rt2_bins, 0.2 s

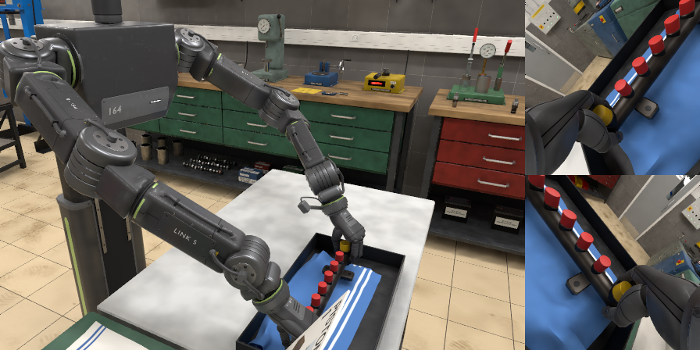R 673 -119 32, -5 -3 -100, 91 41 -6, 11, tips 11 26 103, 18 52 105, 5 48 105, -9 36 47, -18 35 42. L 619 185 34, -6 0 -100, -99 9 6, 10, tips 11 -27 103, 20 -52 104, 6 -47 105, -9 -36 47, -18 -35 43. Base. Camera 941 -593 603, -54 74 -40, 80 59 1

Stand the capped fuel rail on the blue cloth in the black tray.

0 128 128 123 128 128 128 255 128 128 128 128 128 128 128 128 128 128 128 128 128 128 128 128 128 123 128 128 128 255 128 128 128 128 128 128 128 128 128 128 128 128 128 128 128 128 128 128
